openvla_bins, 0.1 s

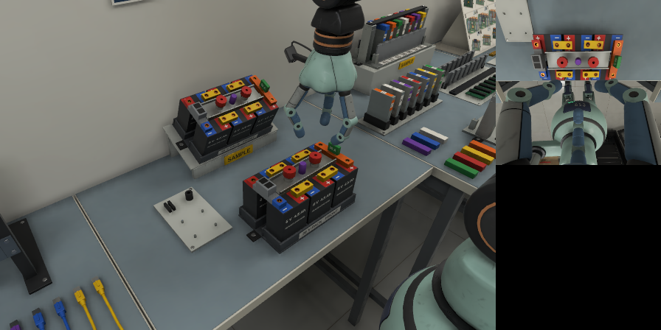R 134 -67 650, 1 78 62, 99 -10 11, 57, tips 0 -37 147, 31 18 146, -32 18 147. Base. Camera 584, -1 -79 -62

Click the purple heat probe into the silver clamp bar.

130 127 123 128 128 128 106 128 128 128 128 128 128 128 128 128 128 128 128
